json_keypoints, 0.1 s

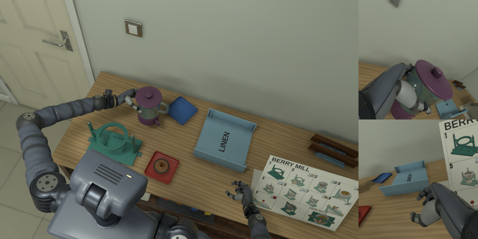R 415 -391 89, 25 72 -65, 95 -33 0, 22, tips 15 21 124, 15 73 125, 6 43 74, -10 40 66, -21 39 59. L 646 125 211, 1 -95 -31, -100 -2 0, 96, tips 15 9 123, 21 -110 121, 3 -109 123, -13 -105 122, -28 -104 102. Base. Camera -96 -194 1399, 51 9 -85, 31 -95 8
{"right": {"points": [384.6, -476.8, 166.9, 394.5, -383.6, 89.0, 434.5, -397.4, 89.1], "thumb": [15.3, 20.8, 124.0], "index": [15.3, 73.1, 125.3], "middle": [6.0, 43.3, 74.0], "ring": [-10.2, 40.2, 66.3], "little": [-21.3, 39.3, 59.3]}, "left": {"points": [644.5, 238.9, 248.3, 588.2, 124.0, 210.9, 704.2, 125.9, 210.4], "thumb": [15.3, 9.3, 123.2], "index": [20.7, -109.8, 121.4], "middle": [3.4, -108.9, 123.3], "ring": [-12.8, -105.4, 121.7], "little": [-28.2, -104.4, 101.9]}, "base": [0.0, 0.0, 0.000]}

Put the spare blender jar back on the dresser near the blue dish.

{"right": {"points": [384.2, -477.0, 167.0, 393.9, -383.8, 89.1, 434.2, -397.7, 89.2], "thumb": [15.2, 20.8, 123.9], "index": [15.0, 73.3, 125.0], "middle": [5.9, 43.7, 73.6], "ring": [-10.2, 40.3, 65.7], "little": [-21.1, 39.4, 59.0]}, "left": {"points": [667.7, 278.2, 234.7, 622.7, 159.8, 198.4, 731.1, 168.8, 197.7], "thumb": [17.3, -41.4, 120.1], "index": [20.9, -67.0, 124.9], "middle": [3.6, -90.1, 125.2], "ring": [-11.5, -96.9, 123.5]}, "base": [0.1, 0.0, 0.000]}
